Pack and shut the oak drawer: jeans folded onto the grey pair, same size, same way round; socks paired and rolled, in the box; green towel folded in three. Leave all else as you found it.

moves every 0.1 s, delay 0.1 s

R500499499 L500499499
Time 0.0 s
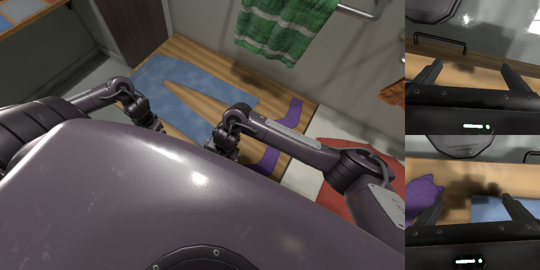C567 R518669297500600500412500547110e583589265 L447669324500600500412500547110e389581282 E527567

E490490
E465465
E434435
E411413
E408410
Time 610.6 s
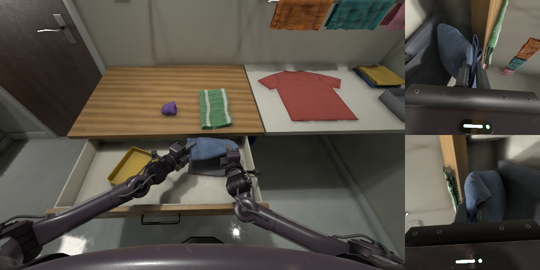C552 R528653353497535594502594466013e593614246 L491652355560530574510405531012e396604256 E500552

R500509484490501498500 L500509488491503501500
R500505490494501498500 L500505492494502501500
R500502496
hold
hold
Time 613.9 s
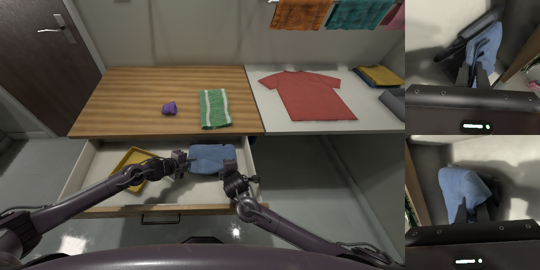C552 R528669339501570572508571430012e592615243 L491669345563560550518427565012e396602261 E500552

R501504504 L500504505
R501504504500500499500 L500504505
R501504505499500499500 L500504505499500501500
R500505505 L500504504
R500505504499499499500 L499504504
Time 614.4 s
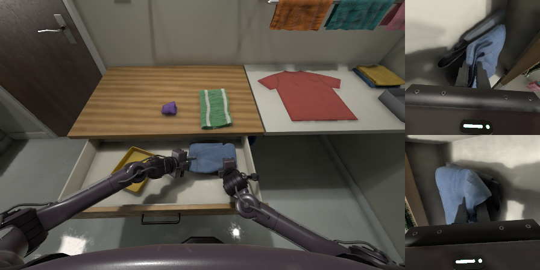C552 R528672343501571571509571430012e591615245 L492671348563561549518427566012e398603263 E500552

R501503502 L499503503
hold
R501502500
hold
hold
R501500501499501500510 L500500502499500500510
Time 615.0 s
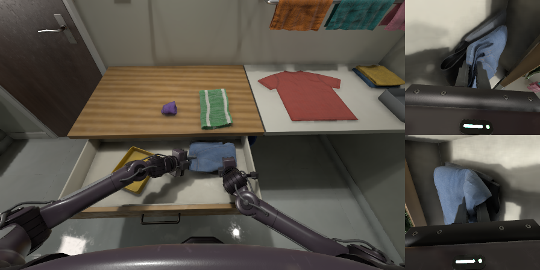C552 R528672343501571571510570430012e591615245 L491671349563561549518428566012e399603263 E500552

R500498503500500500517 L500498503499500500518
R500497504500500500500 L500497504
R501497504500500500522 L501496503500499501520
R500496503 L502496502
R499496501499500500500 L501497501
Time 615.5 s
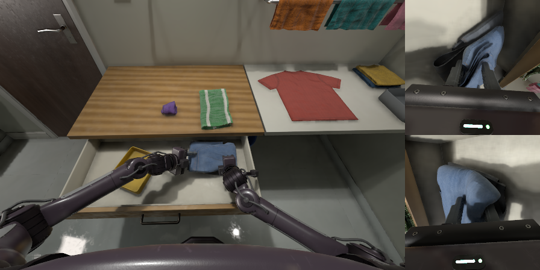C552 R528671345501571571510570430034e590615245 L492670350562561549518428567034e399603264 E500552

R499496499498500500500 L500496499499500500500
R500496496497500500504 L498496497498500500503
R501496493496500500500 L496496494497500500500
R501496491496500500500 L494496491497501500500
R500495488497500500500 L492495489497500500500
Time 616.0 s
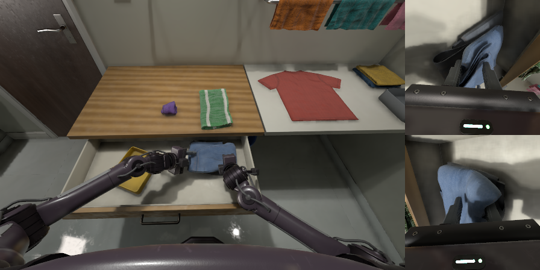C552 R528669342500575566510566425038e591615244 L490668348562563546519431570038e397601263 E500552

R500494487496500500500 L492494488497500500503
R500493487496500500500 L491494488498500500500
R500493489497500500503 L492494490498500500500
R500496493498500499500 L495496493
R501498497
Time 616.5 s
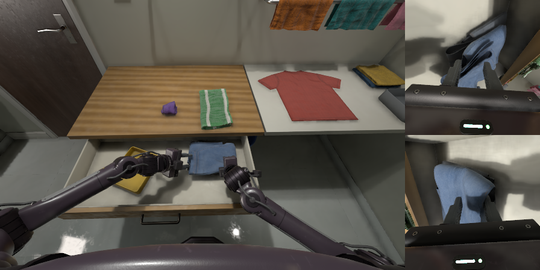C552 R528666337501579562510561422038e592615242 L486665343562565544518434573041e392598261 E500552

hold
R500500499500500501503
hold
R500499499500500500500
hold
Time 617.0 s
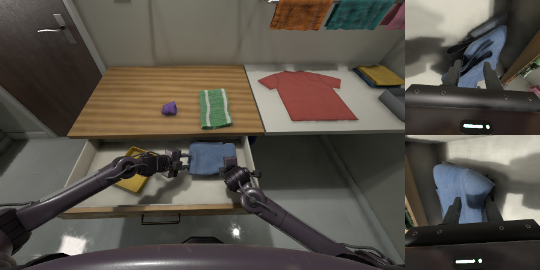C552 R528666337501579561510561421041e592615242 L486666343562565544518434573041e392598261 E500552

hold
hold
R500495495499500500500 L497495495499500500500
R500491490498500500500 L493491491
R500488488498500500500 L490489489499500500500
R500486488498500500500 L490487489498500500500
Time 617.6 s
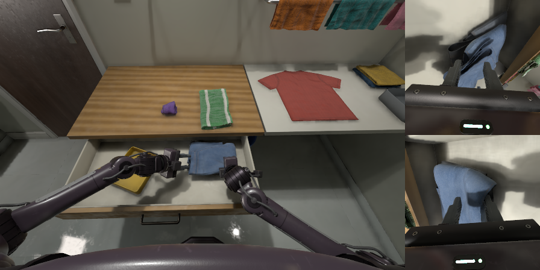C552 R528663334501580560510559420041e594614241 L483663340562566543518435574041e389595258 E500552

R501484490498500500500 L490484491
R501483493498500500500 L490484492499500500503
R500482495 L490482493
R500480496501500500500 L491480495501500500504
R500477498 L491479495
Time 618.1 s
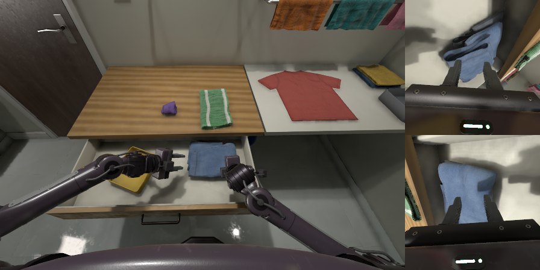C552 R528655330501582558510557419041e596613241 L478654337562566542518436575044e383588255 E500552

R500475498501500500500 L490477496501501500500
R500472499502500500500 L489474497502501500500
R500473499 L490475497
R501483498501500500500 L495484498
R501494499
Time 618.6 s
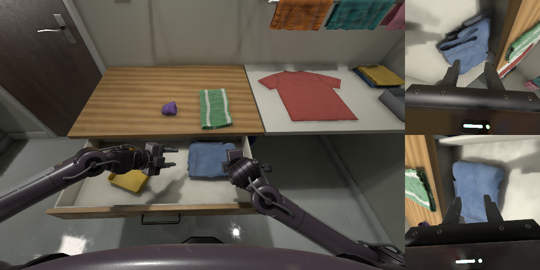C552 R528641330501580560510559420041e598611244 L472642335562565543519434573045e377580253 E500552

hold
hold
R500499499 B501500499
L500499499 B508502494
B520504484
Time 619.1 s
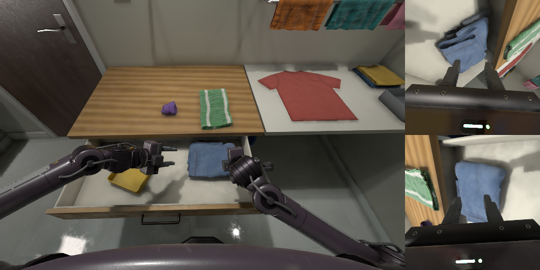C552 R528640330501580560510560420041e598611245 L472642335562565543519434573045e377580254 E500552

B530506476
B532506475
B526505481
B512503491
hold
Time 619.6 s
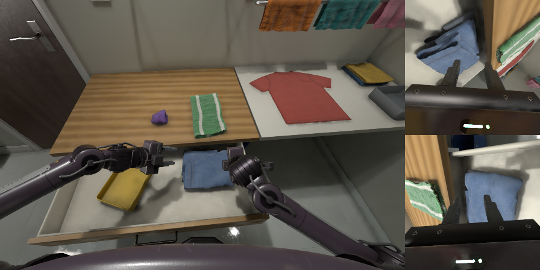C552 R528641329501581559510559420041e599610242 L473642334563565542519435573045e377580251 E500552

hold
hold
hold
hold
hold
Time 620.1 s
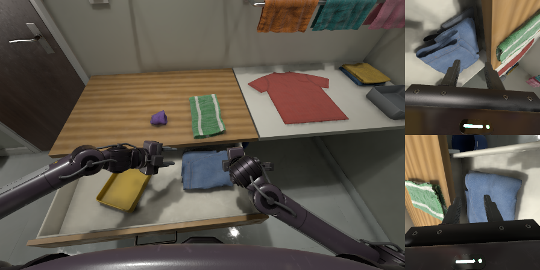C552 R528641330501580560510559420041e598611244 L472642335562565543519434573045e377580253 E500552

hold
hold
hold
L492489509500498505507
L484479518500496510513
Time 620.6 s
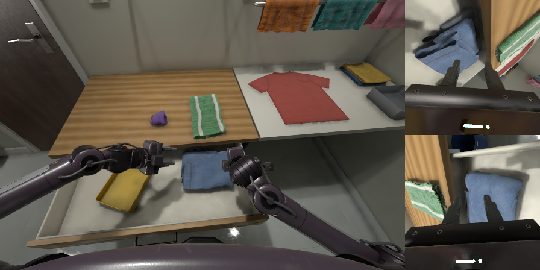C552 R528640330501580560510560420041e598611244 L472641335562566543519435573045e377579254 E500552

L482476521500496512500
L483478520499496512519
L483479520499495512500
L484481519500495512509
L486485519500496512500
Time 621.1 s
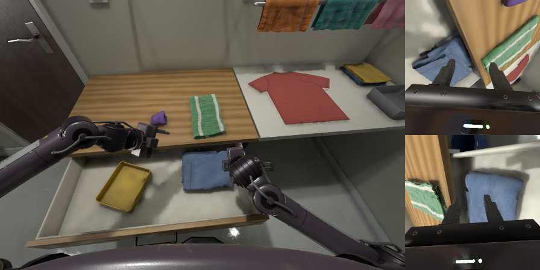C552 R528640330501580560510560420041e599611244 L462629347542578547527440575069e380577263 E500552

L487488520499496512506
L489491520499496512500
L490494519499495511504
L491496519496493507500
L492498519493491503504e517493527
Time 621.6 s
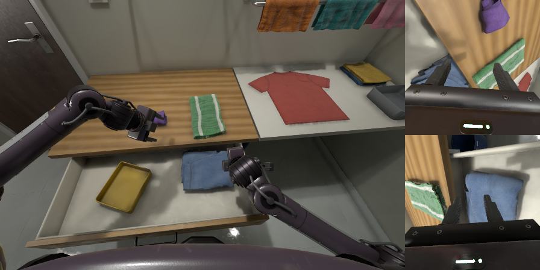C552 R528640330501580560510560420041e599611244 L455624359520586547531449580079e388578277 E500552

L492500519492490502500e516487527
L492500518492489502504e517484527
L493500518492489502500e518486525
L494501518492489501505e520484525
L494502518492490501500e521482524
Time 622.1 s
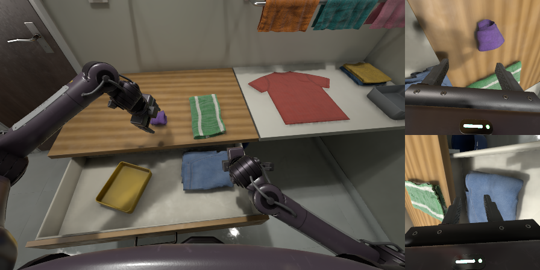C552 R528640330501580560510560420041e599610244 L451625369509592537516462591092e397570291 E500552

L494502518492490502504e523482523
L495504517492489502500e526481523
L496505517492489501504e530482523
L497506518492490501500e535484522
L498507516493491501500e537487520
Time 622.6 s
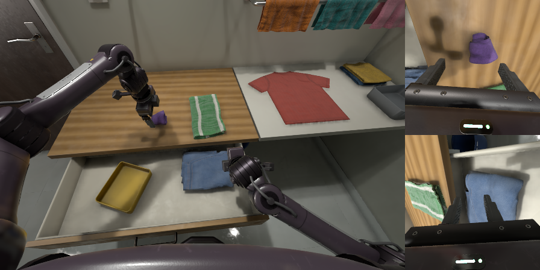C552 R528640330501580560510560420041e599610244 L448627380501597523498477597100e412560303 E500552

L499504509496494501500e526490513
L499500502e511497505
hold
hold
hold
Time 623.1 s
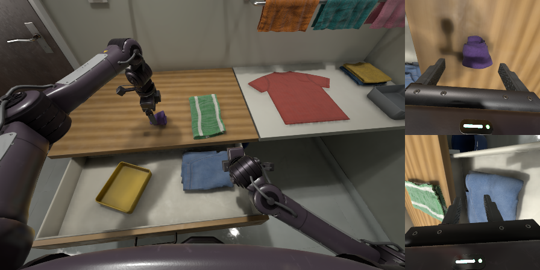C552 R528640329501580560510560420041e599610244 L447629383499598517491483598100e417558305 E500552

hold
L500508502
L500515505e512500505
L499518505e513501505
L499515506e513503504
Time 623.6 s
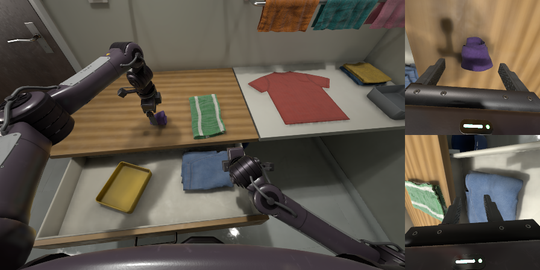C552 R528640329501580560510560420041e599610244 L447634385498598517491483598100e420558306 E500552

L499515504
L500513504500500500497
L500511503
L500510502
L499508502
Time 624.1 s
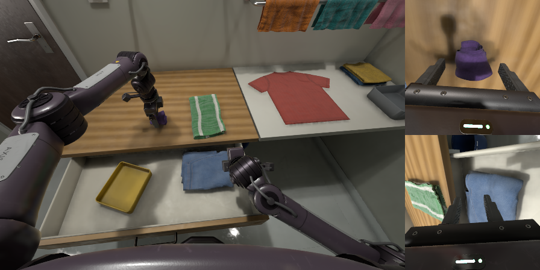C552 R528640329501580560510560420041e599610244 L447641388499599517491483598100e425561307 E500552

L500507502500500500496
L500506501500500500497
L500505499
L500504497501500500497
L500503496
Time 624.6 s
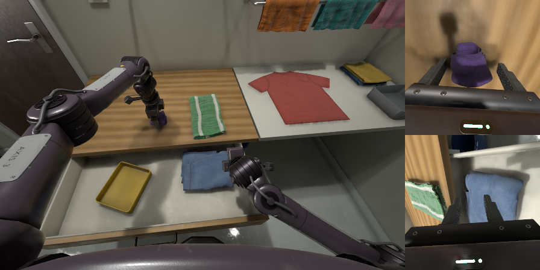C552 R528641329501580560510560420041e599610244 L447645390499599517491483598091e428562308 E500552

L500501496500500500497
L500500496
L500500495500500500497
L500500495
L500500495500500500497
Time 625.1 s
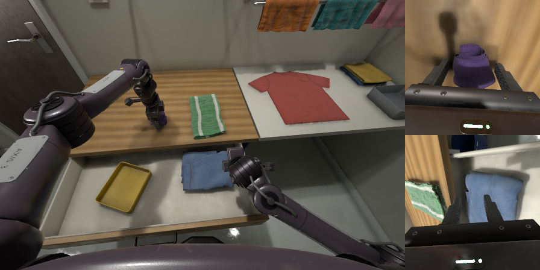C552 R528640329501580560510560420041e599610244 L447647388499598517491483598085e426563307 E500552

L500500494
L501500494500500500497
L501500495
L500500495500500500497
L500500495
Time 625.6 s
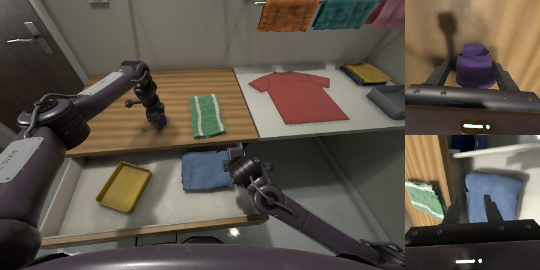C552 R528640329501580560510560420041e599610244 L447647386499599517491483598076e423563306 E500552

L500500496500500500497
hold
L500500498500500500497
hold
L500499498500500500497
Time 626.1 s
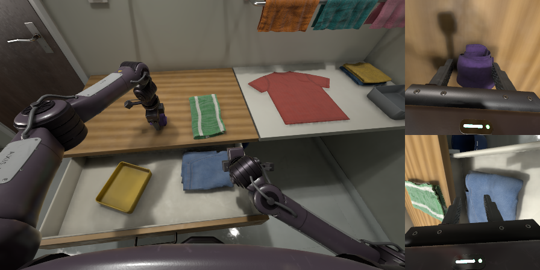C552 R528640329501580560510560420041e599610244 L447647386499599517491483598070e423564306 E500552

hold
L500499498501500500497
hold
L500499498500500500497
hold
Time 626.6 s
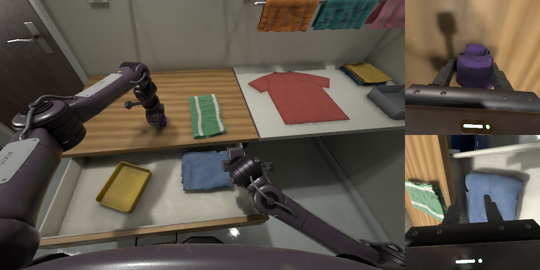C552 R528640329501580560510560420041e599610244 L447647385498598518491482598061e422564306 E500552

L500499499500500500497
hold
L500499499500500500497
hold
L500498498
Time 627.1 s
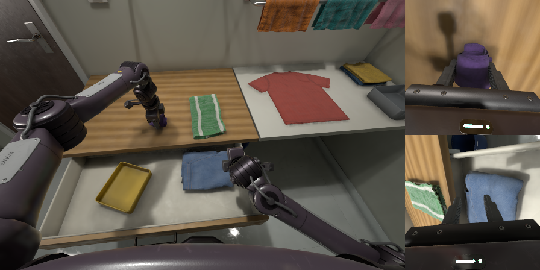C552 R528640329501580560510560420041e599610244 L447647386499598517491483598055e423564306 E500552

L500497498500500500495
L500497498
hold
hold
L500499498500500500495
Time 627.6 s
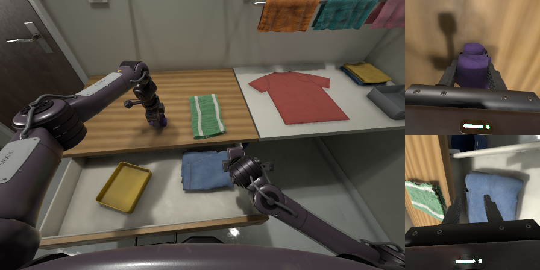C552 R528640329501580560510560420041e599610244 L447647385499599517491483598050e422563306 E500552

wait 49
L500499498500500500495
hold
hold
hold
L499499498501500500497
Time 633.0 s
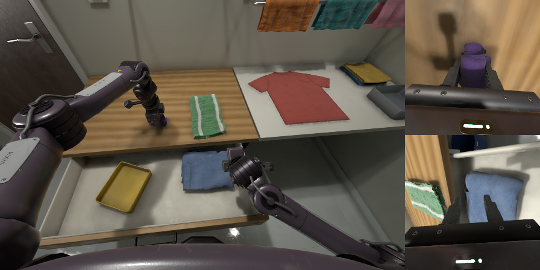C552 R528640329501580560510560420041e599610244 L447647385499599517491483598040e422563306 E500552

hold
hold
hold
L501500498500500500495
hold
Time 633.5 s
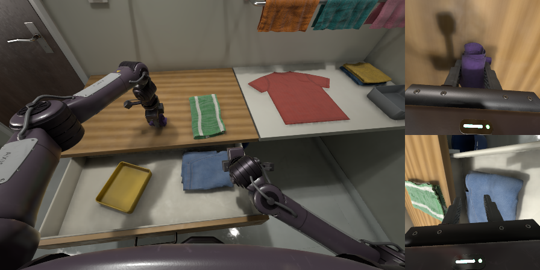C552 R528640329501580560510560420041e599610244 L447647385499598518491482598033e421564306 E500552

hold
hold
L500499499500500500495
hold
hold
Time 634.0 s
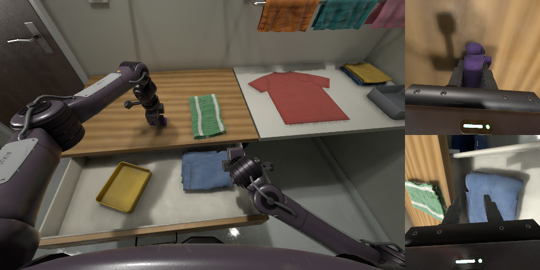C552 R528640330501580560510560420041e599610244 L447647385499598518491482598028e421564306 E500552

hold
hold
L500500498
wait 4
L500496498501500500500
L500492498502500500500
L500489497503500500500
L499489496503500501500
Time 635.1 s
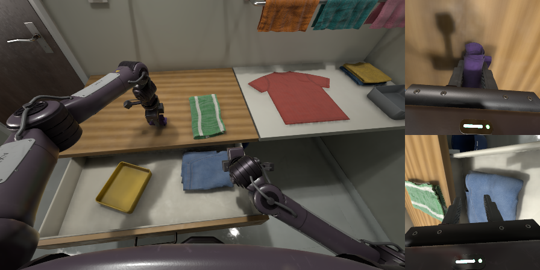C552 R528640329501580560510560420041e599610244 L447645385499598519491480598028e418563305 E500552

L500488496503500501500
L500488496504500500500
L499487494506501500500
L497486492507503500500
L496484489508503500500
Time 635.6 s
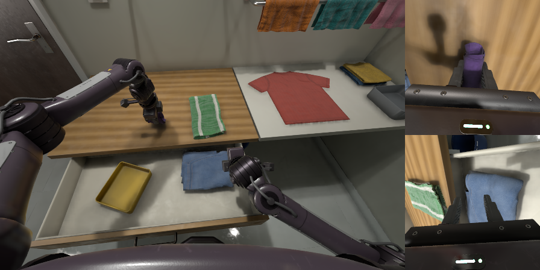C552 R528641329501580560510560420041e599610244 L447639383498596528493472596028e408562300 E500552

L494483487508503500500
L493484485508504500500
L493486484507504501500
L496491489
L500496496501500500500
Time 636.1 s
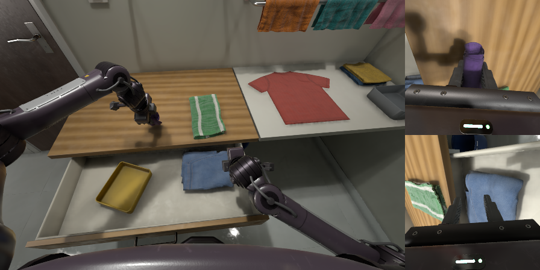C552 R528640330501580560510560420041e599610244 L444631376499591541499459591028e395561292 E500552

hold
hold
L500499499
hold
hold
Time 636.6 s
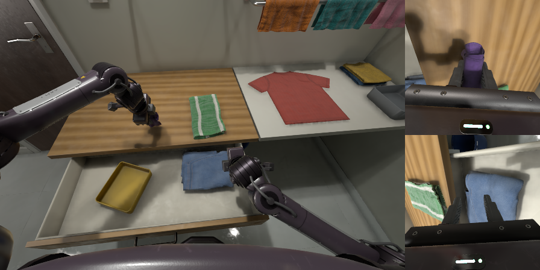C552 R528641330501580560510560420041e599610244 L444631375499591541499459591028e395561292 E500552

hold
hold
hold
hold
hold
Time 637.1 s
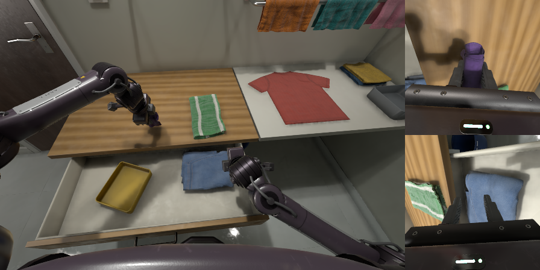C552 R528640330501580560510560420041e599610244 L443631375499591541499459591028e395561292 E500552

hold
hold
hold
hold
L496497491504502500500
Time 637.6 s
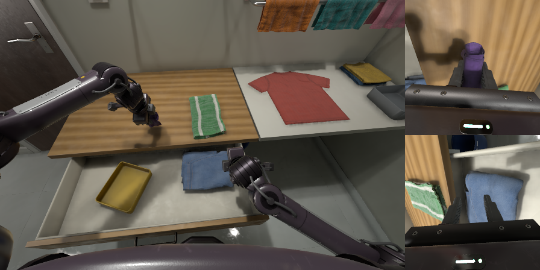C552 R528640330501580560510560420041e599610244 L444631375499591541499459591028e395561292 E500552

L493495483507503500500
L490496478507504500500
L489498476506505499500
L487500472506506499500
L485502468505506499500
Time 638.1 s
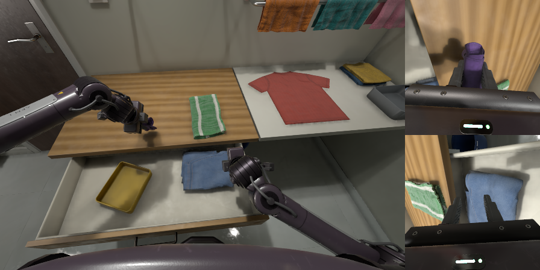C552 R528640330501580560510560420041e599610244 L438629364504585552506448585028e382561276 E500552

L483503465505505499500
L483503465505505500500
L483503464505506500500
L484504465506506499500
L485504467506505499500
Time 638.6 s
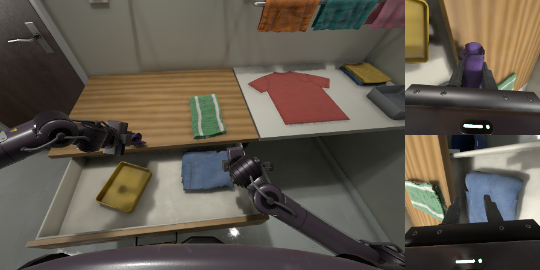C552 R528640330501580560510560420041e599611244 L428632345511580559513440579028e370556251 E500552

L487504470505505499500
L490505476505506499500
L493506481505505499500
L495508484504503500500
L496510487502502500500
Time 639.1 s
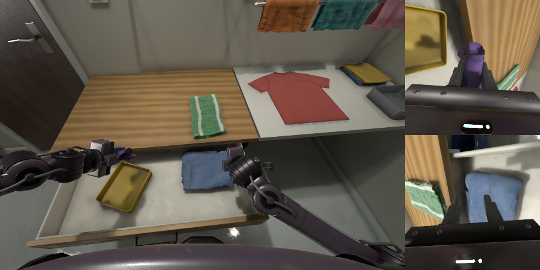C552 R528640330501580560510560420041e599611244 L423636332517574565519433571028e369548235 E500552

L497513489501502499500
L498516489
L498519490501501500500
L499521491501502500500
L499524492501502500500
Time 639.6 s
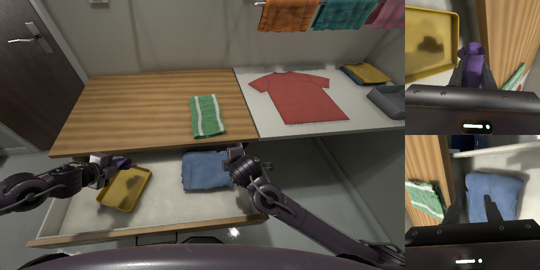C552 R528641330501580560510560420041e598611244 L421645328520573565521432570028e369548235 E500552

L500526494
L500527495501501500500
L500525496
L500515498501501500500
L501505499
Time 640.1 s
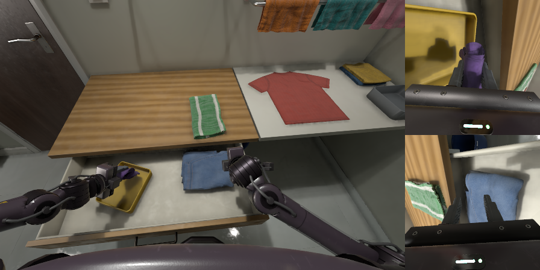C552 R528641330501580560510560420041e599611244 L421658326521572566522431569028e369554240 E500552

hold
hold
hold
hold
hold
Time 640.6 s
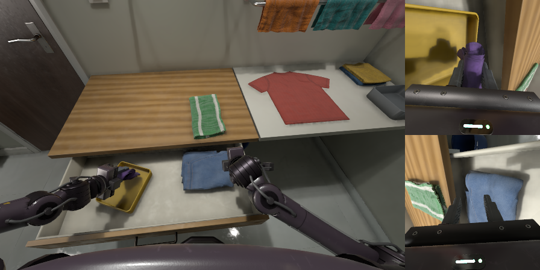C552 R528641330501580560510560420041e599611244 L421658326521572566522431568028e369554240 E500552

hold
hold
hold
L500505499
L500511498
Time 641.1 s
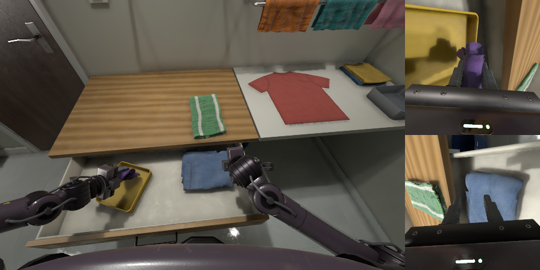C552 R528640330501580560510560420041e599611244 L421659326521572566522431568028e369555241 E500552

L501512497
L501511497
L500509496
L500508494
L498507493
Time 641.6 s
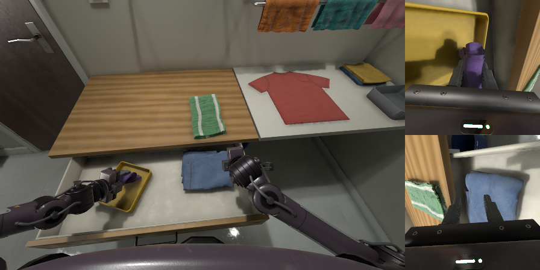C552 R528640330501580560510560420041e599611244 L420666324521572566522431568028e370558243 E500552

L498507493
L499506493
L499506492
L499506493
L499506495499500500500
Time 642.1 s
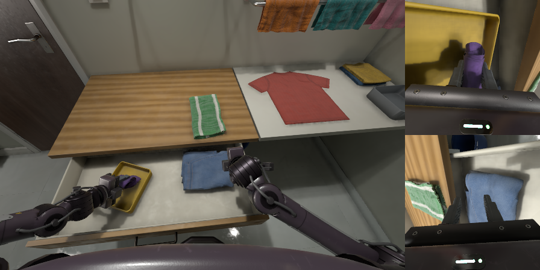C552 R528641330501580560510560420041e599611244 L419669321521572566522431568028e370559243 E500552

L499506495498500501500
L500506495498500501500
L500506495
L499505495498500501500
L499505496
